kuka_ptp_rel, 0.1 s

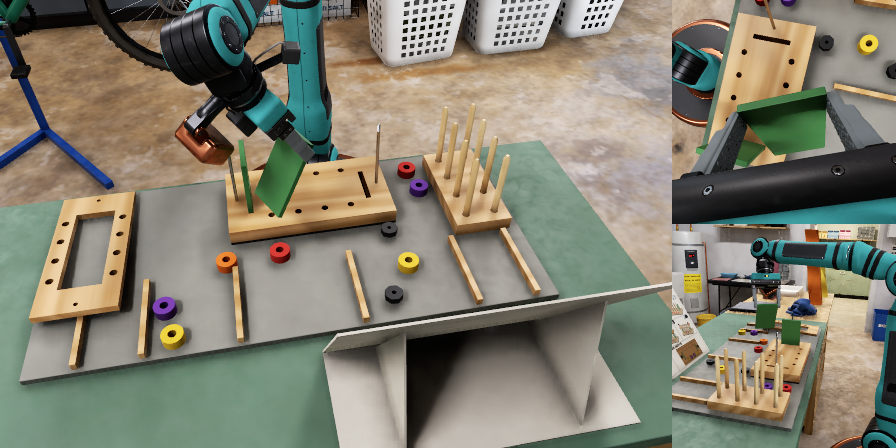R joints 12 -3 92 23 111 49, 557 -21 229, -27 43 -86, 84 54 1, 79. Camera 1290 28 749, -72 2 -70, 4 100 -1

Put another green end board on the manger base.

PTP_REL {A1 -0.25, A2 -1.89, A3 3.91, A4 6.60, A5 -2.44, A6 3.80}
GRIP(69.3)
